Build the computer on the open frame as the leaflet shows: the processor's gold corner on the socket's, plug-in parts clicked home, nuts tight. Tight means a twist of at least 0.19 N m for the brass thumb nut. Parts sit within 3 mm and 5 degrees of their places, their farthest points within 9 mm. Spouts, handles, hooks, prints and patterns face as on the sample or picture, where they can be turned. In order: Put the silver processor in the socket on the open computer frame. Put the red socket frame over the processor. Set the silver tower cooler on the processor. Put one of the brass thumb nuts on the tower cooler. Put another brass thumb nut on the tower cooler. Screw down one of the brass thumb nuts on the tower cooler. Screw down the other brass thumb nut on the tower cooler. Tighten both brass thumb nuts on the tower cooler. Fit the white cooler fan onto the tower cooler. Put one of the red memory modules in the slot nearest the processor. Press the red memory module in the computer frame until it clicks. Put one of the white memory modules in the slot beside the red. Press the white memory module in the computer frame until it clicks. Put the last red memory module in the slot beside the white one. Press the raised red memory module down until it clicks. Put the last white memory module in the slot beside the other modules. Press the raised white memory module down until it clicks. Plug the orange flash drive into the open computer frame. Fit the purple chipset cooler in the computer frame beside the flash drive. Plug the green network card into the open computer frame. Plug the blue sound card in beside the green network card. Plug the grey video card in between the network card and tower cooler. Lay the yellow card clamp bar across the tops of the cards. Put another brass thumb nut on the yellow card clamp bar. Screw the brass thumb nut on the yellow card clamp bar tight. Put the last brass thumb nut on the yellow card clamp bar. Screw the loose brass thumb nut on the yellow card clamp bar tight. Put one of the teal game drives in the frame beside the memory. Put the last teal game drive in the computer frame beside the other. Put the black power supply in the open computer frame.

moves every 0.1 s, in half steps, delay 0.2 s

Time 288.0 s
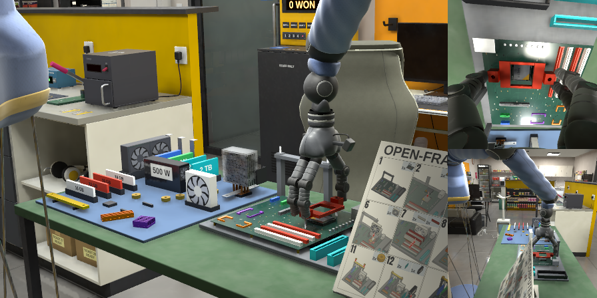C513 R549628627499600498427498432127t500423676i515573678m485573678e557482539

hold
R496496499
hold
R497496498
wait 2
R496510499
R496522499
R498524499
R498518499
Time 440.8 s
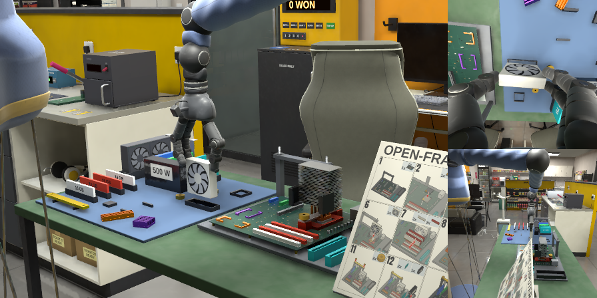C513 R477614676500600501430499572084t500444677i515548678m485554679e547493602

Rt500505500i500501500m500493499
Rt500504500i500502501m500494500
Rt500503500i500503501
R505490486t500502500i500503500m500495500
R522478467t500501500
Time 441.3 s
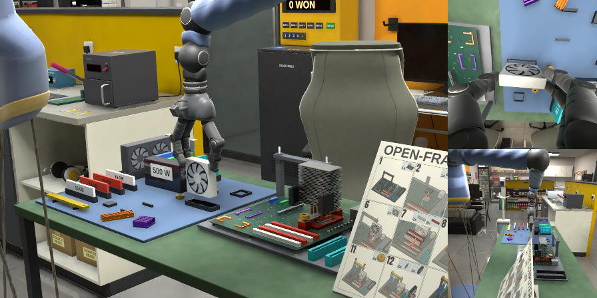C513 R477614676500600501430499572083t500445677i515547678m485555678e547492603

R540464445
R552456429t500504500i500498500m500491500
R559452419t500508500i500495500m500489500e531468394
R560450418t500510499i500494499m500488499
R562450419t500509500i500496500m500491500
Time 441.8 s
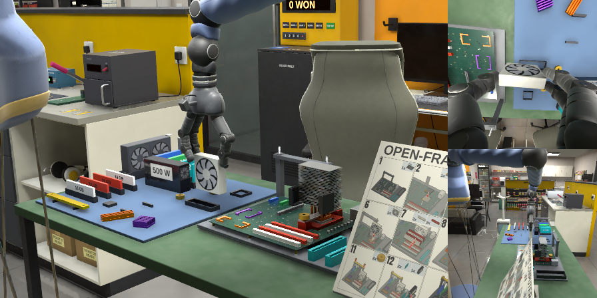C513 R486607664500600501430499572085t500444677i515549678m485554678e553487583

R564450420t500506500i500501500m500492499
R565450421t500504500i500504501m500493500
R570452422t500503500i500504500m500494499
R575456426498500499500t500502500
R580464432m500495500
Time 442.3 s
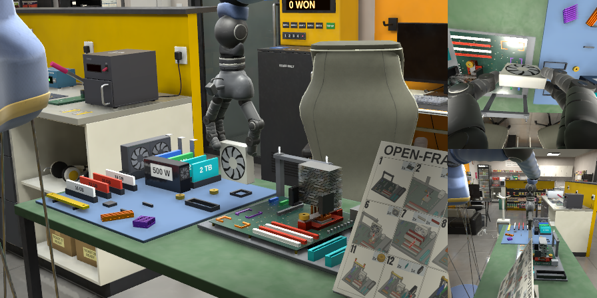C513 R504595643499600501430499572083t500445677i515547678m485555678e557482550

R586470437t500502500
R591476440t500503500m500494500
R590488445498498499500t500505500i500498500m500491500
R583504452t500507500i500497500m500490500
R563520462
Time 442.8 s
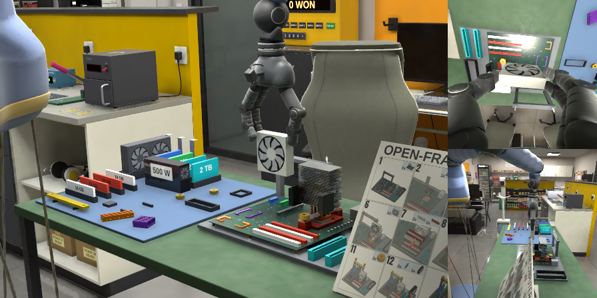C513 R527587626499600501430499571085t500444677i515549678m485555678e555481523

R538534476t500506500i500499500m500493500
R516532489t500505500i500501500m500494500
R502514497500500497500t500503500i500502500
R497500500m500495500
Rt500502500
